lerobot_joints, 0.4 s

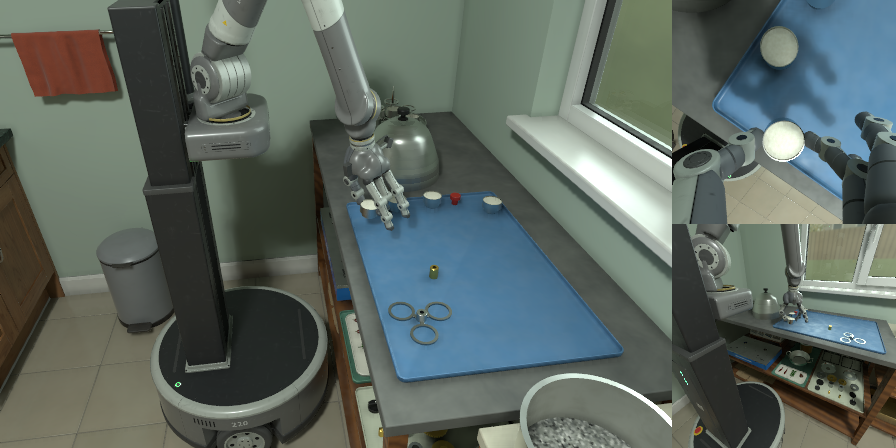R joints 47 28 17 136 3 15 14, 410 -161 857, 14 10 -98, 56 -83 0, 46, tips 0 -36 176, 30 95 176, 0 33 178, -30 95 176. Torso joints 780. Base. Camera 178 -1257 1508, 11 84 -54, 99 -14 -2
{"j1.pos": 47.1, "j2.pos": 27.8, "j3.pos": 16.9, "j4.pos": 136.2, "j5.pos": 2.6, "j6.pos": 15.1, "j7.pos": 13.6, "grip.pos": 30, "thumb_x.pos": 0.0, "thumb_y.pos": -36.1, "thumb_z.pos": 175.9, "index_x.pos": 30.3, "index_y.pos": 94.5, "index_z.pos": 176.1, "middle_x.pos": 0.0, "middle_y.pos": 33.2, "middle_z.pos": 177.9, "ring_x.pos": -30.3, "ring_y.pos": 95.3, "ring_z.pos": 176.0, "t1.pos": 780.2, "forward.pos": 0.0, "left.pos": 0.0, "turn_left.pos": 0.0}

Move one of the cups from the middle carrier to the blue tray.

{"j1.pos": 45.7, "j2.pos": 32.7, "j3.pos": 15.4, "j4.pos": 135.6, "j5.pos": 3.2, "j6.pos": 10.0, "j7.pos": 14.9, "grip.pos": 21, "thumb_x.pos": 0.0, "thumb_y.pos": -25.4, "thumb_z.pos": 172.9, "index_x.pos": 30.3, "index_y.pos": 95.0, "index_z.pos": 175.9, "middle_x.pos": 0.0, "middle_y.pos": 17.3, "middle_z.pos": 174.0, "ring_x.pos": -30.3, "ring_y.pos": 95.2, "ring_z.pos": 176.0, "t1.pos": 780.2, "forward.pos": -0.1, "left.pos": 0.0, "turn_left.pos": 0.0}
